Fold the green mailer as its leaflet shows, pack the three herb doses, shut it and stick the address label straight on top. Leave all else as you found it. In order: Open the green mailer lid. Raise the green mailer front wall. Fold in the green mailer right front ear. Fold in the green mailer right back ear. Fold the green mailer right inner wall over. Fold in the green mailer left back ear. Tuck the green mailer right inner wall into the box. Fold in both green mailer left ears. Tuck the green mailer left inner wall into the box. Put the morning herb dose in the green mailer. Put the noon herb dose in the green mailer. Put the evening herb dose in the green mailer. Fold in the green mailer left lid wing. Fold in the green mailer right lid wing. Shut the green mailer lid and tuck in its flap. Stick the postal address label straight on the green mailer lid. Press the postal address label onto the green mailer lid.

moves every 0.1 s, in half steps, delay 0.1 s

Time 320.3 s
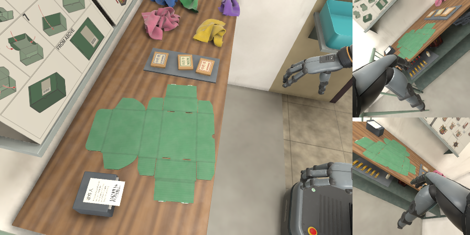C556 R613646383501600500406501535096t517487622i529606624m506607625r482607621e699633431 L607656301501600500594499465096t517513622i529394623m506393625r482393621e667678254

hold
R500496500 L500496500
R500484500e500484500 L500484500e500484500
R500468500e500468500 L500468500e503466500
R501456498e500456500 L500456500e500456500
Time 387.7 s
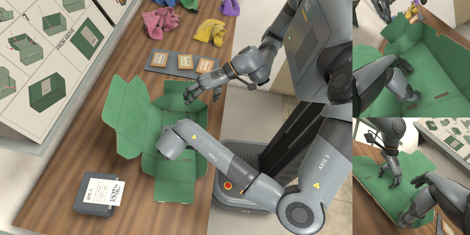C556 R526667383473596495406472482096t516487622i529606623m506607625r487540566e609654463 L499696352498600501508501400061t517492624i527416625m506413624r484413621e570633279

R507534463499530519500e520512453 Li500501500
R502544467500526517500e511510461 Li500500501
R494552474499520514500 Li500499500
R481554486498510506500 Lt501496500
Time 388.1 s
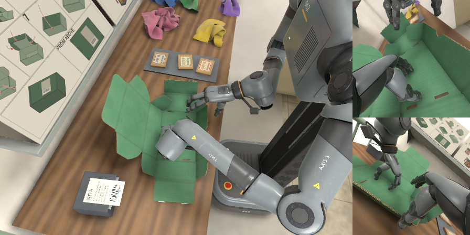C556 R527676375458591503409458505096t516487622i529606623m506607625r487540566e613657451 L499696352498600501508501400061t517491624i527416625m506413625r484413621e570633279

R467550498498502499500
R455530504499500494500 Lt501497500i500499500
R450510504499500492500 Lm500498502
R454504501499500487500 Lt501497500
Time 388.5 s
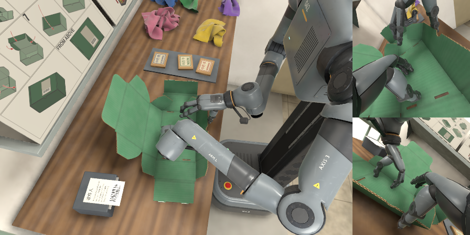C556 R519682375461592502408461506096t516486621i529606623m506607625r487540566e609658448 L499696352498600501508501400061t517492623i527416625m506413625r484413621e570633279

R462508502499500482500t501501500 Li500498500
R473514503498500472500t501502501e469500485
R486518502498500466500e454496499 Lt501498500i500497500
R492520501497500463500e445494507
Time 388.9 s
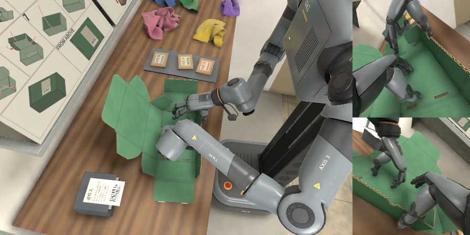C556 R515684376477597501403477507096t517486621i529606623m506607625r487540566e605658445 L499696352498600501508501400061t517492623i527415625m506413625r484413621e570633279

R494522505498500462500e440490511
R497526510498500462500e443488518 Lt501498501
R501528513498500462500t500502501e450486518 Li500496500
R501530513498500466500e466490510 Lm500498501
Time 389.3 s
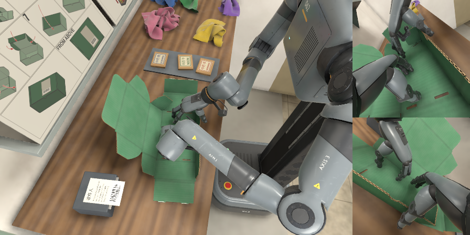C556 R517690377508600499401509506096t518486622i529606623m506607625r487540566e590655448 L499696352498600501508501400062t517492624i527414625m506413625r484413621e570633279

R499530512499500474500t499503501e474492508
R498530506501500486500e482492511
R496530505e488494513
R499532504501500496500 Lt500499500
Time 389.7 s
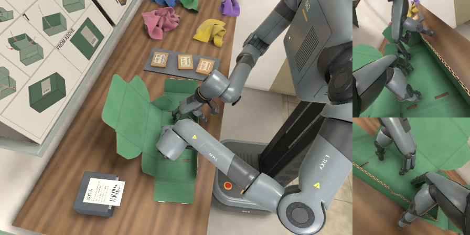C556 R517693378518598499402518506096t517487622i529606623m506605624r487540566e585653450 L499696352498600500508501400062t517492624i527413625m506413624r484413621e570633279

R499530504m500502501
Rm500502501 Li500500501
Rm500503501
Rt499503501 L504524495t501503500i500497500m500495501r500497500
Rm500504501 L503488490t501510500i501490500m500488501r499492500
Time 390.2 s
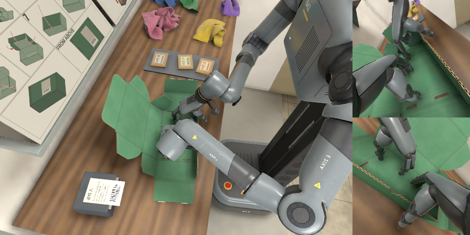C556 R517693378518598499402518506096t517487622i529606623m506605624r487540566e585653450 L499696352498600501508501400062t517492624i527413625m506413625r484413621e570633279

L502444484t501517499i502483498m500481500r499488500
Rm500506501 L493416482498494499500t500517498i502485498m500481499r499487500
L495426479498486496500t500512498m500490499r499488500
Rt500503501m500507500 L498450476496476492500m500498500
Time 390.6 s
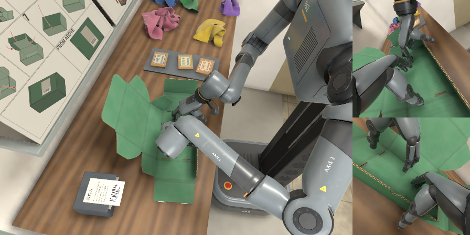C556 R517693378518598499402518507096t516487622i529606623m506604625r487540566e585653450 L499685349499600500510500400095t517507623i529396624m506395625r483401621e571628275

Rm500507500 L497468473495468489500t500502500m500502500
Rm500508500 L498476472495466489500
L498478472497466490500
Rm500509500 L497478470497464490500
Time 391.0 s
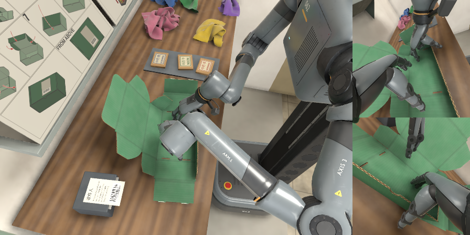C556 R517693378517598499402517507096t516487622i529606623m506604625r487540566e585653451 L500676343506600497531496405096t517513622i529393623m506393625r482393621e574624270

Rt501502501m500510500 L498480472497466490500
Rm500510499 L497490483498480493500
L495500494
Rm500511499
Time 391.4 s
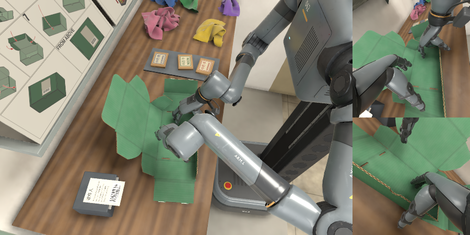C556 R517693378517599499402517507096t517488622i529606623m506605625r487540566e585653451 L501671338513599498552492415096t517513622i529393623m506393625r482393621e579621267

Rm500511498
L494504501
Rm500512498
L493504500
Rt500501500m500512498 L490506500
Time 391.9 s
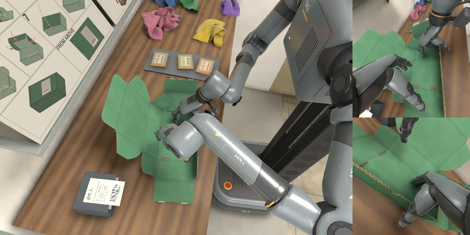C556 R518693378517598499402517506096t517488622i529606623m506606625r487540566e585653451 L501671338513599498551491415096t517513622i529393623m506393625r482393621e578621267

L490508500
Rm500513498
hold
hold
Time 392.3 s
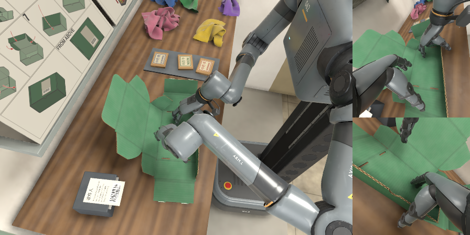C556 R518693378517599499402517507096t517488622i529606623m506606624r487540566e585653451 L501671338513599498551491415096t517513622i529393623m506393625r482393621e578621268

Rm500514498
hold
Lt499503499i500496498m500498499r500499500
Rt500501500m500515498 Lt499512495i501487493m500491495r499494497
Lt500519489i502481487m500485490r499490494
Rt500500499 Lt500519487i502483486m500484488r498482487
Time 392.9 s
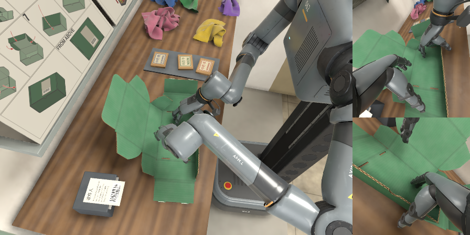C556 R518693378516599499402517507096t517488622i529606623m506606624r487540566e585653451 L501671338513599498551491415096t517517620i530388621m506390623r482391620e578621268

Rt500501499m500515498 Li501489490m500485488r498482486
Rt500503501 Lt500506494m500490492r499488490
Rt500505502m500516498 Lr499494495
hold
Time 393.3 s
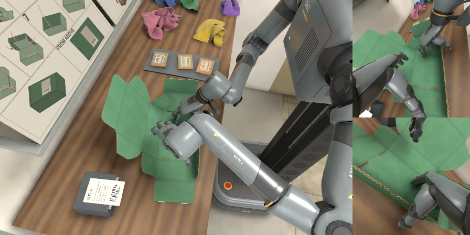C556 R518693378516599499402516507096t517488621i529606623m506606625r487540566e585653451 L501671338513599498551491415096t517536607i532371607m506370608r480371605e578621268

hold
hold
Rm500515497
Rt500501500
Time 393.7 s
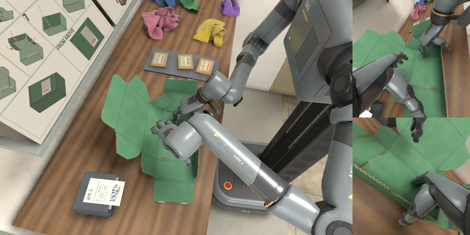C556 R518693378516599499401516507096t517493623i529606623m506607625r487540566e585653451 L501671338513599498551491415096t517537606i532371607m506369607r479369604e578621268

hold
Rm500515496
hold
L491502491500492497500
Rt500499500m500516497 L492500474502476494500
L491500461501466491500
L492500457500464493500
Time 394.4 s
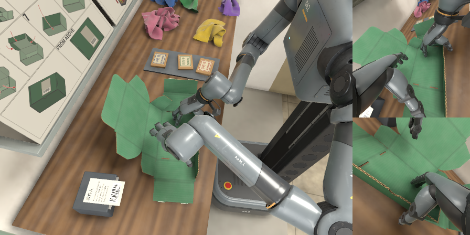C556 R518693378516599499402516507096t518492623i529606623m506607624r487540566e585653451 L500671335515599499558491419096t517537606i532371606m506369607r479369604e580621267

L488502459500464493500
L484504464501464491500
R494528505499500484500 L482504470501464491500
R492524507498500479500 L481506479503464492500
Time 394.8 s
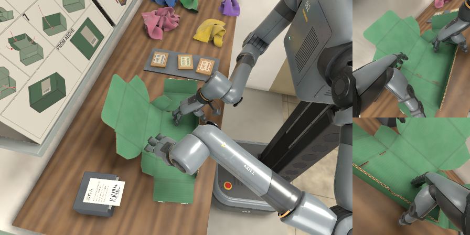C556 R518693378516599499402516507096t517491622i529606623m506607624r487540566e585653451 L499670326520598505578488438096t517537606i532371606m506369607r479369604e585620265

R492524507498500476500 L477508484508464493500
R494522505499498474500m500511498e478492496 L477508488509466494500
R494522505499498474500m500508499e472488502 L480508490509466494500
R494522505497500473500m500506500e473490500 L478510494508464493500
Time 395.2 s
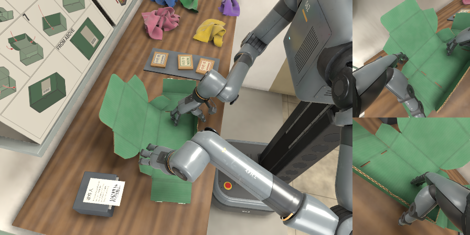C556 R517692378524597499403524506096t517491623i529606623m506614623r487540566e582652450 L496671322522596516591486461096t517537606i532371606m506369607r479369604e587622266

R495524506497500473500m500505501e475490497 L475512494508464493500
R495524506498500472500m500504501e475490497 L475512494509466494500
R498526506499500474500m500503501e481492496 L478512494508466496500
Rm500503501 L479514495508464496500
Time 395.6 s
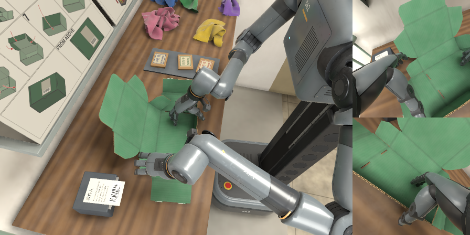C556 R515690378534594498406534506096t517491622i529606623m506612624r487540566e575649450 L492673321520593530598483489096t517537606i532371606m506369607r479369604e589627269

Rm500502501 L480520497508468496500
L480532500506476495500
Rm500501502 L482550501504484495500
Rm500500502 L489568505
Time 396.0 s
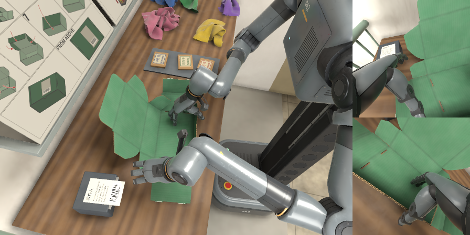C556 R515690378534594498406534506096t518491622i529606623m506612624r487540566e575649450 L489677321516591538597479508096t517537606i532371606m506369607r479369604e589631272

Rm500499502 L497566518
R506530505m500499502 L505548538
Rm500498502 L508528550
L510516554
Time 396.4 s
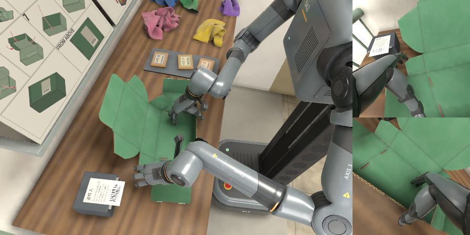C556 R515690378534594498406534506096t518491622i529606623m506611624r487540566e575649450 L489690326516591539597478511096t517537606i532370606m506369607r479369604e589638278

Rm500497502 L513508554502500501500
Rm500496502 L515506551506500499500
Rm500496502 L516502536514498498500i500503503
Rm500495502 L515496521527496497500
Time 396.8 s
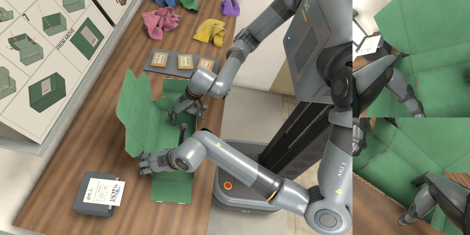C556 R515690378534594498406535506096t518491622i529606623m506610624r487540566e575649450 L491691336515590541597479512096t517537606i532368605m506369607r479369604e590641281

L515494516535496496500i500503503r500502501
Rm500495503 L515494516537494493500i500503502
Rm500494503 L515492513534494490500r500504503
Rm500493503 L516490509531494488500r500504504
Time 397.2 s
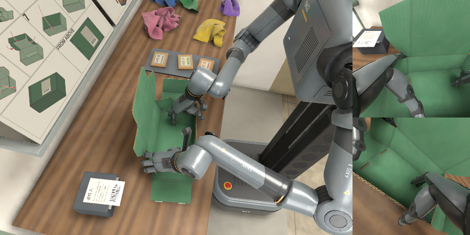C556 R515690378535594498406535506096t518491622i529606623m506610624r487540566e575649450 L495687339512577563596474513096t517537606i532371607m506369607r479368602e598641281

L517486507522496486500
Rm500493503 L519482504512500484500
Rm500492503 L522484501505502489500
L524488500501502498500r500499499
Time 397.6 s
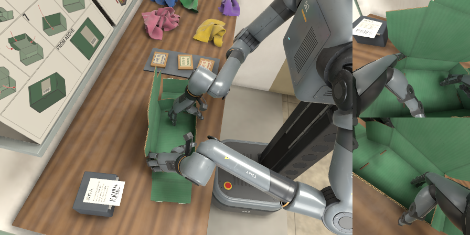C556 R515691378535594498406535506096t518491622i529606623m506609624r487540566e575649450 L498684340516566573593464512096t517537606i532370606m506369607r480371605e599640280

Rm500493503 L520498503499502512500
Rt501501500 L514512505498502526500r500498499
Rm500495503 L506514505497502528500r500499499
L502506504i500504503
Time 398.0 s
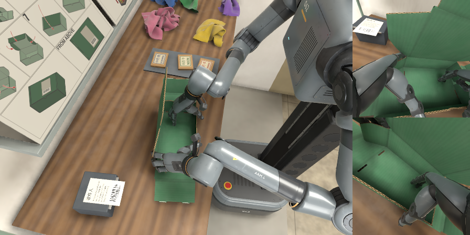C556 R515691378535594498407535505096t517491622i529606623m506606624r487540566e575649450 L503685340510568573595472512096t517537606i532369605m506368607r480369604e608640281

Rm500496503
Li500504503
Li500504503
Rm500497502 Li499505503
Rt502501500m500498502 L499500504
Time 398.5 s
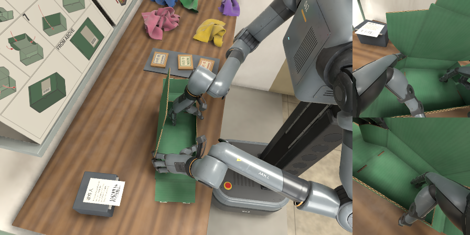C556 R514691378535594498407535506096t517491622i529606623m506605625r487540566e575649450 L503686340508568573596475513096t517537606i532369606m506369607r480369604e609640281

L499506504
Rm500499502 L499510504498504503500
L499514504
Rm500499502 L499518504
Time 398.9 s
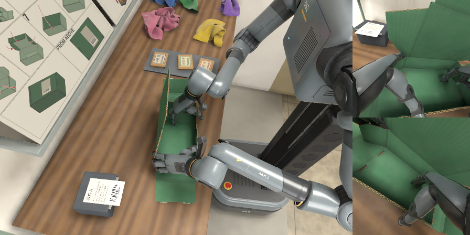C556 R515691378535594498407535506096t518492622i529606623m506606625r487540566e575649450 L503687340507569572596477513096t517537606i532371606m506369607r479369604e609640282

Rm500499502 L499518504
L500514503
Rt499500500m500499502 L500514503i500502502
L499516504t496499500
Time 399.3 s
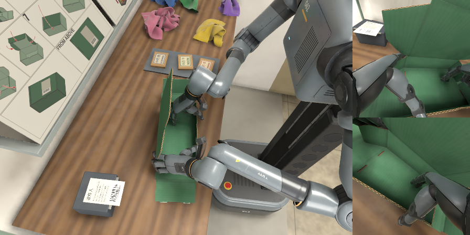C556 R515690378535594498407535506096t518492622i529606623m506606625r487540566e575649450 L503688340508569572597477512096t520538606i532372607m506369607r479369604e608641282

Rm500500502
Lt495499500i500502501
Rt499497500 Lt494499500i500501501
Rt499496500
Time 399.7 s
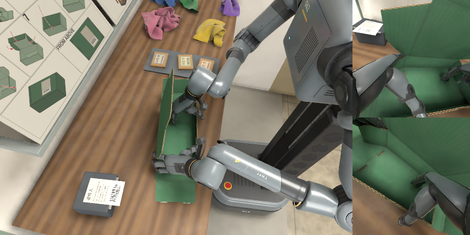C556 R515690378535594498407535506096t517489622i529606623m506606625r487540566e575649450 L503689340509569572596476511096t520538606i532371607m506369607r479369604e608641282

Lt493499500
Rt500499500
Rm500500501 L499516502t493498500r500500501
R509524504 Lt492498500
R509494504 Li500501501
R509458504
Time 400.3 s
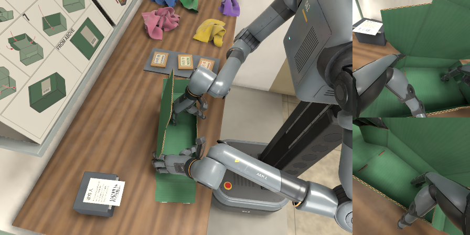C556 R516690379538593498408538506096t517487622i529606623m506608625r487540566e575649450 L503688340509569572596476511096t519538606i532371607m506369607r480369605e608641282

R503426500e481490496 Lt491498500
R500418500500500497500t500509502i500497501m500497499e463476510 Lr500500499
R499434504501500508500t500515502i499492502m500492499e470478520
R494454508501500518500t500517501i499487501m500489499 Lt491498500
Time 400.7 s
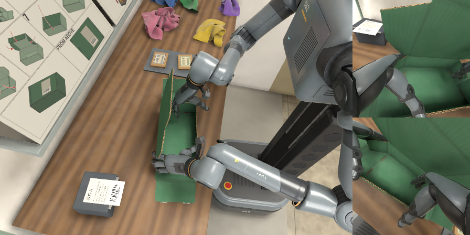C556 R517675379538592498408538506096t517492623i529604624m506605625r487540566e571647451 L502688340509569572596475512096t518537606i532371607m506369607r480370604e607641282

R493468510502500528500t500512500i499487500m500489500
R495474511502500534500t500511500i499490500m500488500 Lt490498500
R495478511502500534500i499490500m500488500 Li500501500
R493482512502500534500t500505500i500495500m500490500 Lt490497501i500500499
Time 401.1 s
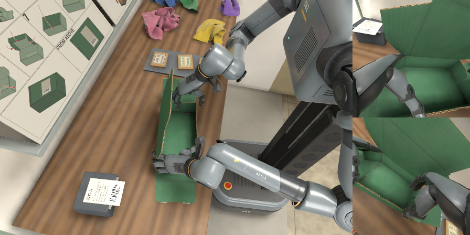C556 R515668381516599499402516506063t517509624i527588625m506589625r487540566e571645456 L502688340509569572596475511096t518537606i532371607m506369607r480369604e607641282

R492484514502500534500i500496500m500495500 L502516501
R492486521502500534500t500502500i500500499m500499500
R484484545502500528500t500510499i500496500m500497499r500500499e516484556
R477484570502500521500t499500500i500499500m500499500r500500501e521476572 Lt490497501i500500501r500500501
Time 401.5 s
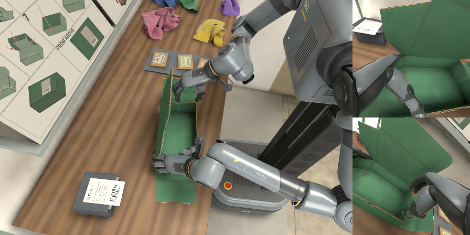C556 R513664386490599501401490506053t517513624i527583624m506582625r487540566e573644464 L503688340509569572596475511096t517537606i532370606m506369607r479369603e607641282

R467490580501500516500t500497500i500498500m500499500r500500501
R459496574501500513500 L502516501
R447506546500500510500
R440512518500500507500
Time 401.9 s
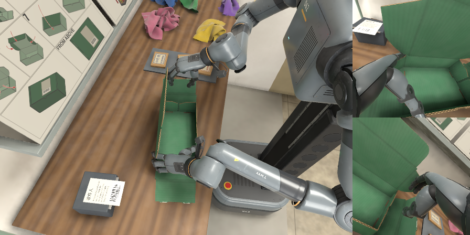C556 R504662402477597501403477506052t517513624i527581624m506581625r487540567e579638479 L502688340509569572596475512096t517537606i532369605m506369607r479369604e607641282

R436514506501500506500e478490496
R438516504501500506500e474490491 Lr500501500
R436518503501500506500e477494488 Li500503502
R445514504499498504500e480494493 Li500503503
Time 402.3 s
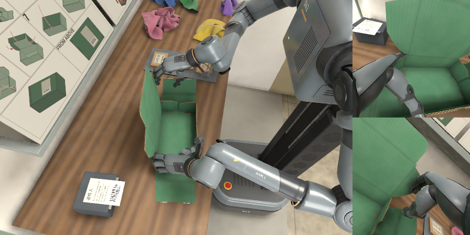C556 R490665403473596502404473506051t517512624i527580624m506580624r487540567e574636478 L502688340510569572596475511096t517537606i532368605m506369607r479369604e607640282

R493498510498486499500m500502500 Li500504503
R540482517499472494500 Li499505504
R563476519500466493500m500502500 L504516501i499506504
R569476518499466492500 Li499506504
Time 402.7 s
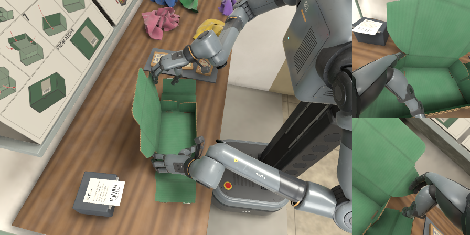C556 R495662406476597497404475489052t517512624i527581624m506581624r487540567e579632487 L502688340509569572596475512096t517537606i532369605m506369607r479369604e607641282

R564478517500466490500
R560480519500464490500e539436563
R543486519498464493500m500499500e533432556 Li500503503
R526494519498464496500 Lt491496501
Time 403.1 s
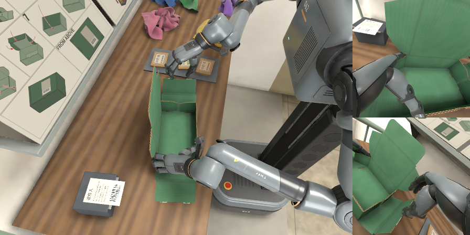C556 R507658410482598492408480467053t517512624i527581624m506582624r487540567e586623497 L502688340509568572596475512096t517537606i532371607m506369607r480370604e607641282

R515498516498464496500
R510498517498464499500
R507500518497464500500
R506502519497464498500 Lr500499500
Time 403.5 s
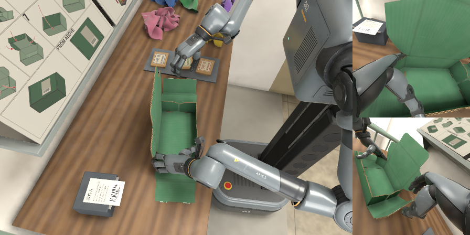C556 R511657414486598485422480441052t517512624i527581624m506581624r487540567e591605507 L502688340509568572596475512096t517537606i532371607m506369607r480370604e607641282

R502502521498464499500 Li500502501
R500504520497464500500 Lt491496502
R497508520496466499500
R495510521494468501500 Li500501501
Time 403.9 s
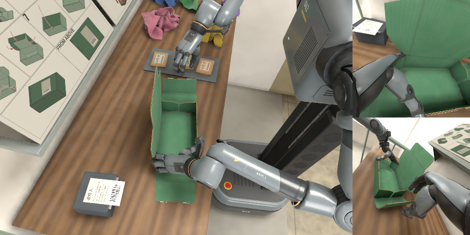C556 R512658418491598480441479422052t517512624i527581624m506581624r487540567e588590509 L502688340509569572596475512096t517537606i532371607m506369607r479369604e607641282

R492512521493470502500
R491514519492472501500e487492498
R491514516492472501500e494524498 L502514501i500501501r500501500
R492518514490468503500e494544495
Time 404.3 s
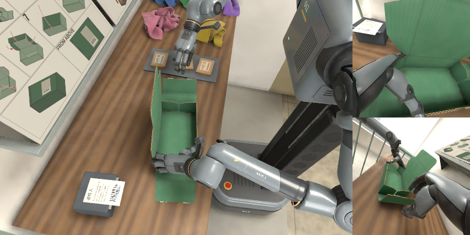C556 R511661422494596472460472413052t517512624i527581624m506581624r487540567e585588508 L502688340509569572596475512096t517537606i532370607m506369607r479369604e607641282

R491520516489466502500e489550492
R490520517489466502500e482550487 Lt492496502
R492514511492472501500e484538488 Lr500499500
R496508505e490518493
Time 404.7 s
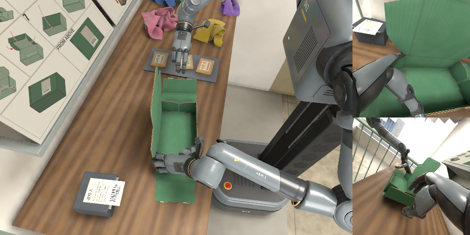C556 R509664425500593463483464408052t517512624i527581624m506581624r487540567e582598506 L502688340509569572596475512096t517537606i532370607m506369607r480370604e607641282

R497502500498498499500e498504499
R498500499e502500501
R498502499500500500500e500500500
R497502500e502498501
hold
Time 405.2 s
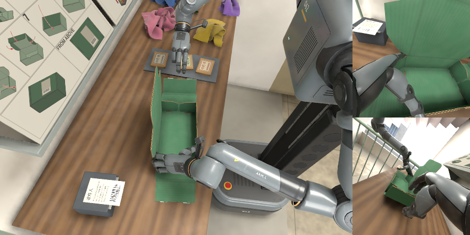C556 R509664425500593462484463409052t517512624i527581624m506581624r487540567e582598506 L503688340509569572596475512096t517537606i532370606m506369607r479369604e607641282

R497514510500498503500
R497536528500496510500
R498554526496496512500
R499562504495498506500 Li500501500r500500499
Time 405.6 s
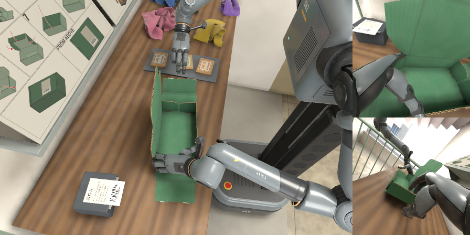C556 R509668428497593462486462408052t517512624i527581624m506581624r487540567e583600506 L502688340509569572596475512096t517537606i532370607m506369607r479369604e607641282

R496548475496500502500
R495518449e479514487
R495494435e473498490
R497486433 Li500501501
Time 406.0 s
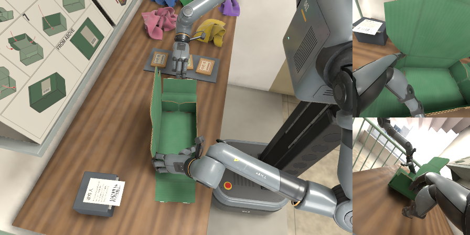C556 R509677422495591459488459410052t517512624i527581624m506581624r487540567e580607503 L503688340510568572596474511096t517537606i532370606m506369607r479369603e607641282

R496492438497500500500i500501500m500501500 Lr500500501
R495500442492500501500
R496506448489500502500
R497512453487500501500 Lt493495502r500501500
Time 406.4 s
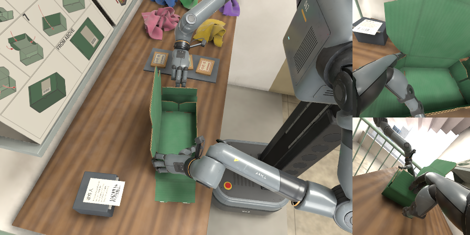C556 R508675409494590457489457411053t517512624i527581624m506581624r487540567e577609500 L503688340510569572596474511096t517537606i532370606m506369607r479369604e607641282

R497514453486500502500 Lt493495502
R497518453483502503500e495538476 Lt493495503
R496520458492502501500i500499500m500499500e488524479 Li500501502
R497520460508500499500
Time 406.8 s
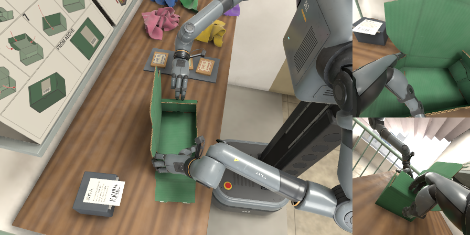C556 R508678399493585447489447416053t517512624i527581624m506582624r487540567e575617495 L503688340510569572596474511096t517537606i532370606m506369607r480370604e607641282

R498516466521500498500t500502500i500499500 Li500502502
R498514476530500497500t500507500i500497500m500498500r500500498
R498514486534500495500t501514499i500494500m500495500r500500497 L502516501r500499500
R496516492535500493500t500509499i500496500m500496500r500500497
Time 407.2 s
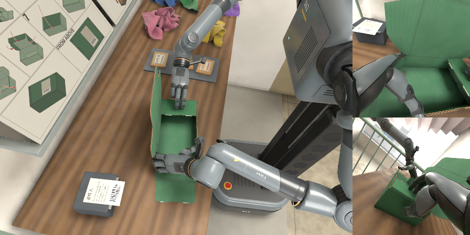C556 R508682392495592462488461409046t517517624i526579624m506580624r487541566e563609492 L503688340509568572596475512096t517537606i532370606m506369607r480370604e607641282

R498516496535500496500t500501500i500499500m500499500r500500497 Li500502501
R498514499535500496500i500501500e448444472
R498512499531500495500e457456471 Li500502501
R498512503528500496500
